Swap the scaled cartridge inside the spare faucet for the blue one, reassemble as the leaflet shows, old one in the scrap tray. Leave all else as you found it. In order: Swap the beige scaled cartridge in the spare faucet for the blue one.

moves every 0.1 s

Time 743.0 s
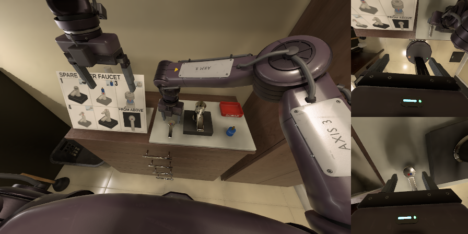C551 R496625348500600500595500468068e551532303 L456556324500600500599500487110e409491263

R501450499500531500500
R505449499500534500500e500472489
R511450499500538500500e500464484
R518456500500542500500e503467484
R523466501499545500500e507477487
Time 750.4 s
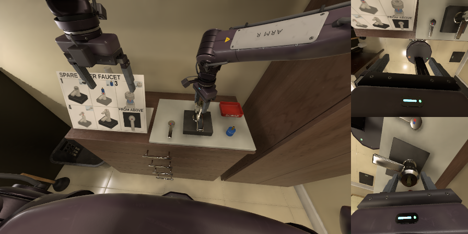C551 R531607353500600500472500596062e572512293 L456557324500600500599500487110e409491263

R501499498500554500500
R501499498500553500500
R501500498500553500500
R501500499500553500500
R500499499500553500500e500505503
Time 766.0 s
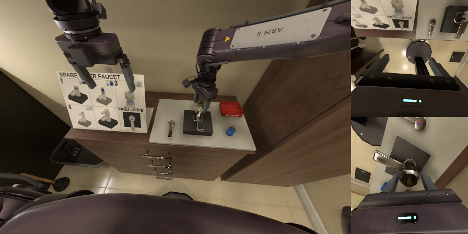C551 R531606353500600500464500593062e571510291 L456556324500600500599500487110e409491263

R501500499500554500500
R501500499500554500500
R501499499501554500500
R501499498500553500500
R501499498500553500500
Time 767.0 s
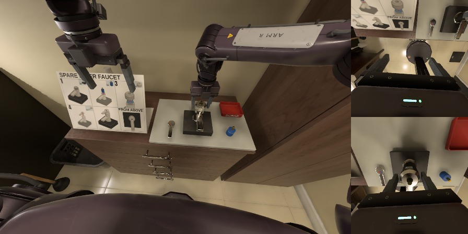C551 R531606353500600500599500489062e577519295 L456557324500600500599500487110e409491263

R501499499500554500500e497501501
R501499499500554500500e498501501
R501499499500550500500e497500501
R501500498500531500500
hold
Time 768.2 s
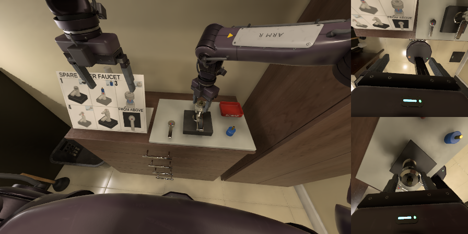C551 R531606353500600500562500422062e577519295 L456556324500600500599500487110e409491263

hold
hold
R501499499500500500460
R501499499500500500490
R501499499500500500490
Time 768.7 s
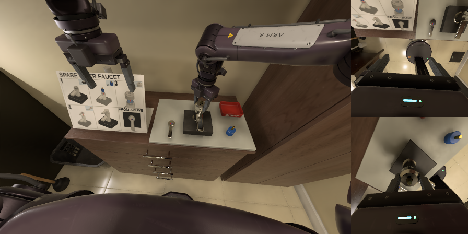C551 R531606353500600500562500422051e577519295 L456556324500600500599500487110e409491263

R501499499500496500490
R501499499500477500500e494493498
R501499499500457500500
R501499499500448500500
R500499499500446500500
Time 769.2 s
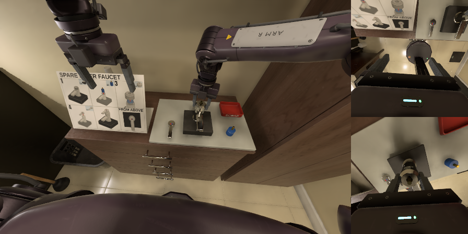C551 R531606353500600499594500465051e574515294 L456557324500600500599500487110e409491263

R500498499500446500500
R500498499500446500500e493493497
R500498499500446500500e497499500
R500498499500446500500
R500498499500446500500e497499500
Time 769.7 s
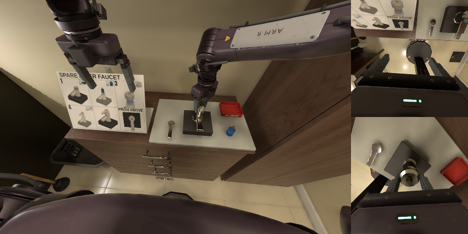C551 R531606353501600500572500570051e572511292 L456557324500600500599500487110e409491263

R500497499500446500500e500503502
R500497499500446500500e499502502
R500497499500446500500e498501501
R500497499500446500500e497500500
R500497499500446500500
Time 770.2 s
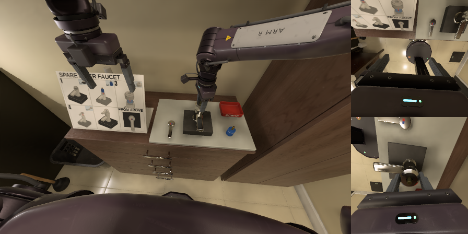C551 R531605353500600500477500597051e572511292 L456556324500600500599500487110e409491263

R500497499500446500500
R500498498500450500500
R500499498500469500500
hold
hold
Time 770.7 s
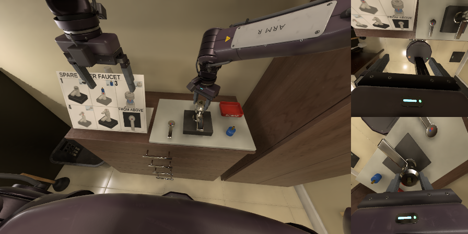C551 R531605353500600501427500569051e569507289 L456556324500600500599500487110e409491263

hold
R501492499
R501483498
R503469498
R507460498500503500500
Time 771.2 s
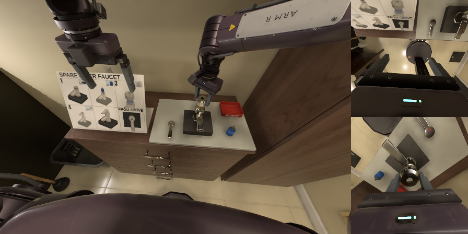C551 R532595353500600501428500569051e569504286 L456556324500600500599500487110e409491263

R520468497500517500500
R534484496499534500500
R545495496499544501500e533509499
R550500496500548500500e539515500
R548508494500550500500
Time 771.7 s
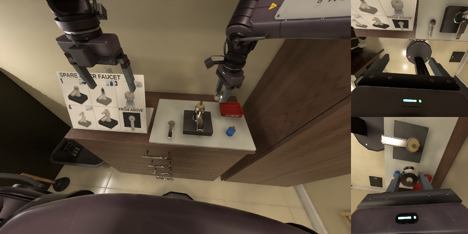C551 R550589352500600500483500598051e582505283 L456557324500600500599500487110e409491263

R541515494500549499500
R533526495500544499500
R524537496500538500500
R515546498500532500500
R509551499500526500500
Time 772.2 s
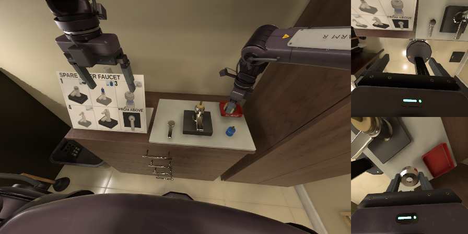C551 R567609350500600499562501579051e597517284 L456557324500600500599500487110e409491263

R504553498500523500500
R500551498501522500500e507534513
R499545499501519499500e505533512
R500538499501515500500e501526510
R500526499501510500500e499517507
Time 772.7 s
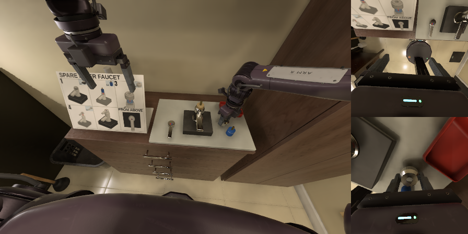C551 R567634350500600500585500553051e600533290 L456556324500600500599500487110e409491263

R500514498
R499505499500501500500
hold
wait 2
R500499499500500500500
hold
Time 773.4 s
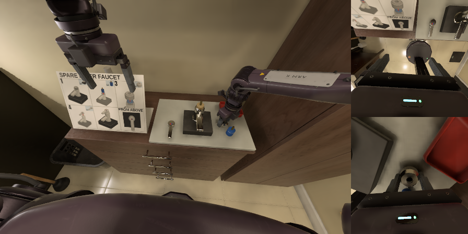C551 R567637350500600500586500551051e600536291 L456557324500600500599500487110e409491263

hold
hold
R500500499500500500514
hold
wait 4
R500498499
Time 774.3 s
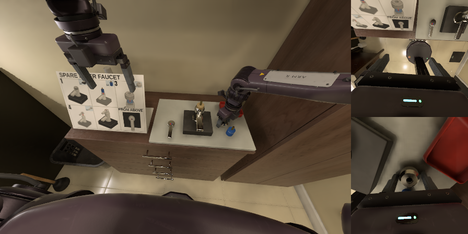C551 R567637350500600500586500550065e600536291 L456557324500600500599500487110e409491263

R500493499
R499487498
R499475498
R500463499
R500453500
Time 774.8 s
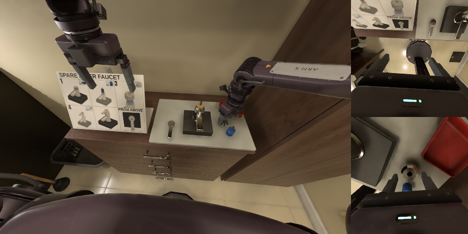C551 R567626350500600500586500551065e601531288 L456557324500600500599500487110e409491263

R499450499
R494449499
R487451499e482470496
R477457501e473467498
R466464502e468472502
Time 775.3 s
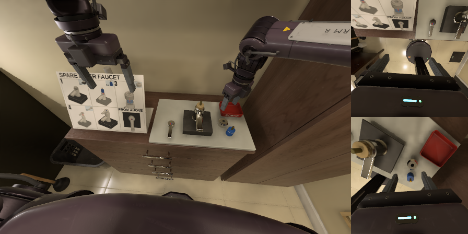C551 R563602350500600500586500551065e595516285 L456557324500600500599500487110e408491263

R458475502e467483508
R453485503e465490511
R453493503e464493511
R456498503e467497511
R466501501e476502510
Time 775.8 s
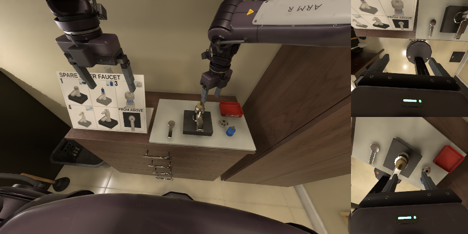C551 R539592352501600500586500550065e577509289 L456557324500600500599500487110e409491263

R478502500e484503507
R490500499
hold
hold
hold
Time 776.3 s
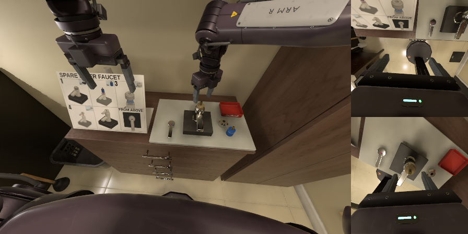C551 R531593353500600500586500550065e573510291 L456557324500600500599500487110e409491263

R501500499
hold
hold
R502500499
hold
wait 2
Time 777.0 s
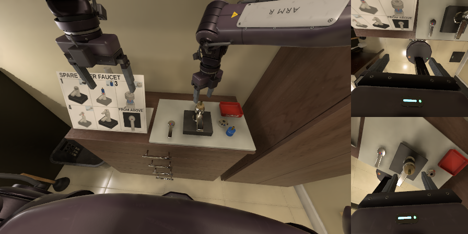C551 R531593353500600500586500551065e573510291 L456557324500600500599500487110e409491263

R501504499
R501511498
R501520498
R501524499
R501521499
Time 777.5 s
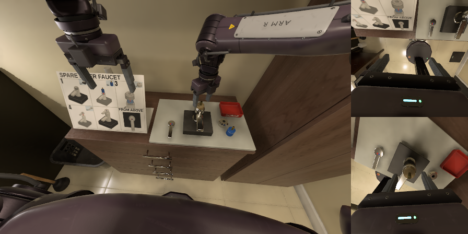C551 R531600353500600500586500551065e574514293 L456557324500600500599500487110e409491263

R501514498
R500506498
hold
hold
hold
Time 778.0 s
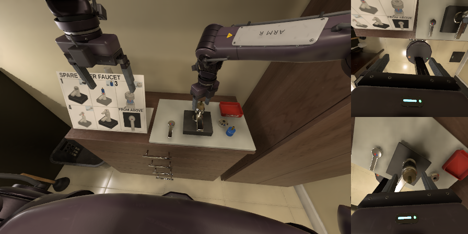C551 R531605353500600500586500551065e575516294 L456557324500600500599500487110e409491263

hold
hold
R501500499500500500460
R501500499500500500460
R501499498500500500460
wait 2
R500500499500500500460
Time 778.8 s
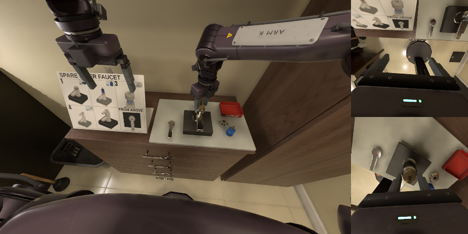C551 R531605353500600500586500551036e575515294 L456557324500600500599500487110e409491263

R500500499500500500460
R501500499500499501490
R501496499500500501490
R501489499500500500490
R502476499
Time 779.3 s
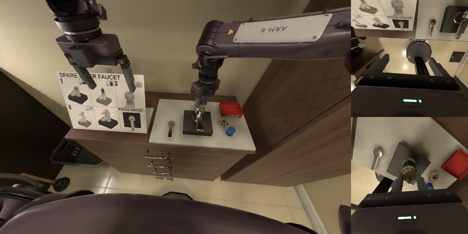C551 R531602353500600499586500551034e575515293 L456557324500600500599500487110e409491263

R503463500
R515464504
R534477511
R547490517
R551497519
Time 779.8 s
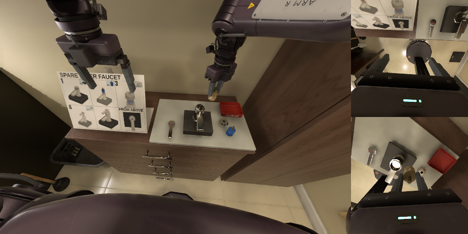C551 R547589359500600499586501551034e576509290 L456557324500600500599500487110e409491263

R551501518
R550502518
R548506517
R546514516
R541526514
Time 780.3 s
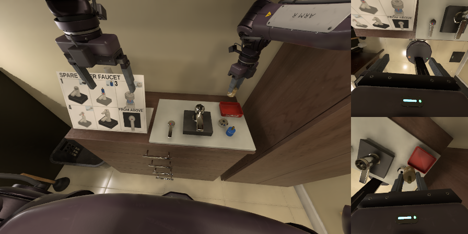C551 R573594369500600499586501551034e578514292 L456557324500600500599500487110e409491263

R533537511
R522544508e511533512
R512545503e512534511
R505539500e508530509
R501526499e505521505
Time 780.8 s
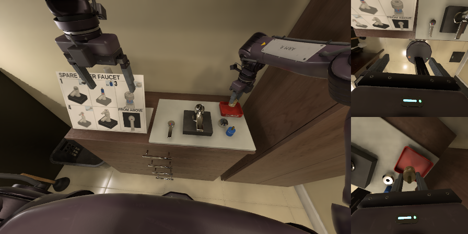C551 R581617373500600499586500551034e584529298 L456557324500600500599500487110e408491263

R499514498e501514504
R499505498
hold
R500499498
hold
R500502498
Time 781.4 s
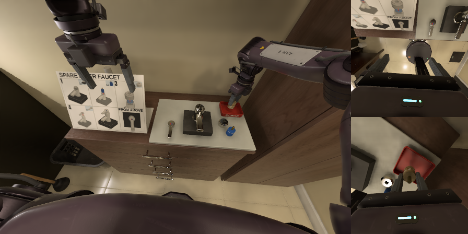C551 R581619373500600499586500551034e585532298 L456557324500600500599500487110e409491263

R500507498
R500514498
R500520498
R500519499501500500500
R500513499e500515504
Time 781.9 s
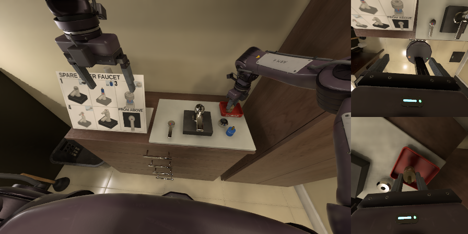C551 R581628373500600500586500551034e586537299 L456557324500600500599500487110e409491263

R500506498
R500502497
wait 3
R500500498500500500530
hold
hold
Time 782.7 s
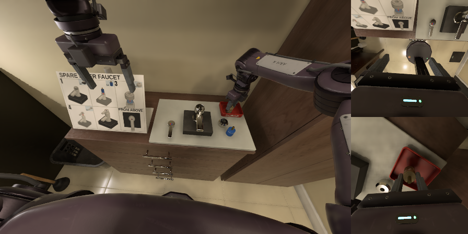C551 R581629373500600500586500551034e586539299 L456557324500600500599500487110e409491263

hold
hold
R500500499
hold
hold
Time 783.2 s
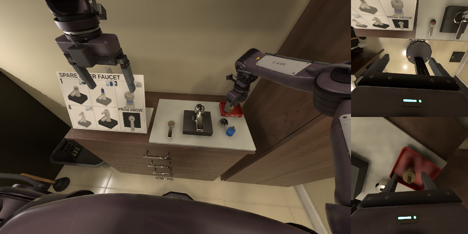C551 R581629373500600500586500551064e586539299 L456557324500600500599500487110e409491263

R500495498
R500488498
R499477496
R498465493
R496468481
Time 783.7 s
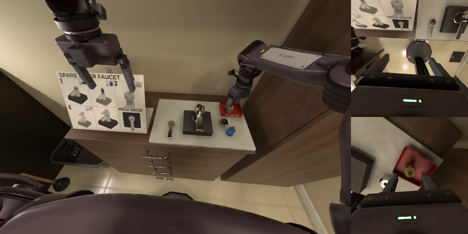C551 R581622372500600500586500551064e587533297 L456557324500600500599500487110e409491263

R492483464
R490496452
R488501448
R488504448
R488505451
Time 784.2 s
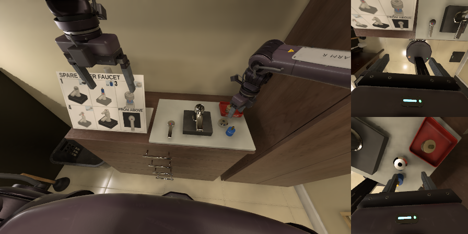C551 R575617348500600501586499551064e606528283 L456557324500600500599500487110e408491263

R489504459
R492503471e509500489
R496501484
R498500493
hold
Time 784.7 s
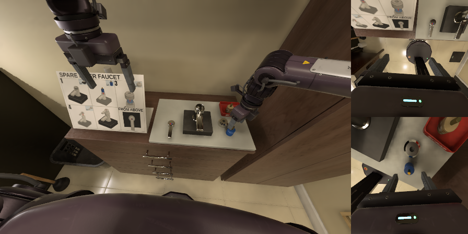C551 R572618335500600500586500551064e612528276 L456556324500600500599500487110e409491263

hold
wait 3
R499499499
hold
hold
hold
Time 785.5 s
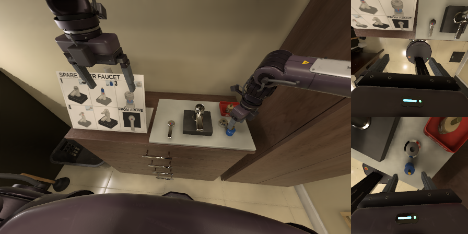C551 R572618335500600500586500551064e612528276 L456556324500600500599500487110e409491263

R500504498
R500511498
R500519498
R500525499
R500522499
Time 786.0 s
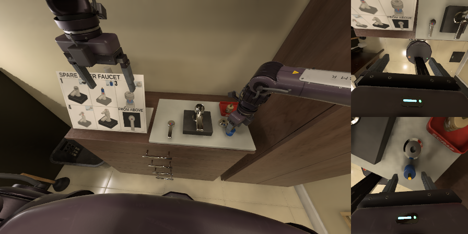C551 R572626334500600500586500551064e613532278 L456556324500600500599500487110e409491263

R500514499
R500506498
hold
hold
hold
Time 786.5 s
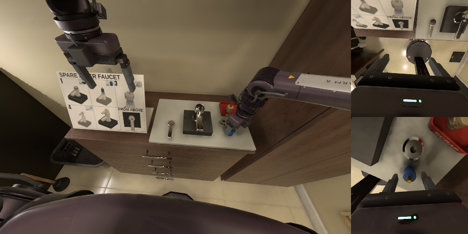C551 R572630334500600500586500551064e613534279 L456556324500600500599500487110e409491263

R499499500500500500460
R500499500500500500460
R500499499500500500460
R500499499500500500460
R499499499500500500460
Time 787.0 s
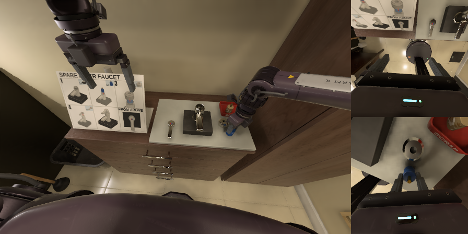C551 R572630334500600500586500551035e613534279 L456556324500600500599500487110e409491263

R499499499500500500465
R500498499
R500493499
R500484499
R500471499
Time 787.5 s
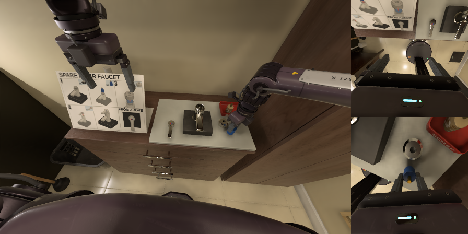C551 R572626334500600500586500551034e613532278 L456556324500600500599500487110e409491263

R499459499e497480494
R495452500e490470494
R490451503e483465496
R481455507e476467503
R472460512e469469509
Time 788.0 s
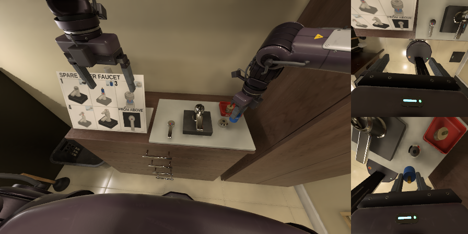C551 R566601337500600500586500551034e607517275 L456557324500600500599500487110e409491264

R463470516e463475515
R458480518e462485520
R455488519e461494523
R454494519e461499524
R456498518e461502523
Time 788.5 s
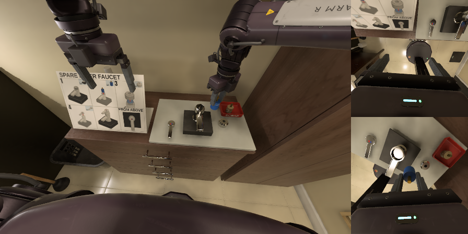C551 R543593348500600499586500551034e586510285 L456557324500600500599500487110e409491263

R460500517
R471501512
R482500506
R493500502
hold
